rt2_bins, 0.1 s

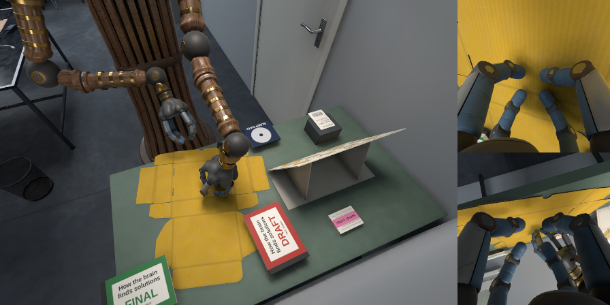R 488 36 85, 71 14 -69, 56 49 67, 44, tips 0 -32 179, 32 0 179, 0 32 179, -32 0 179. L 731 61 26, -10 -35 -93, -50 83 -26, 38, tips 0 26 176, 32 0 179, 0 -32 179, -29 -3 177. Base. Camera 1153 -17 849, -55 21 -81, 38 92 -2

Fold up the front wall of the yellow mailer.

0 128 129 121 128 128 128 197 128 128 128 128 128 128 128 128 128 128 128 128 128 128 128 128 128 128 193 128 129 128 128 128 128 128 128 128 128 128 128 128 128 128
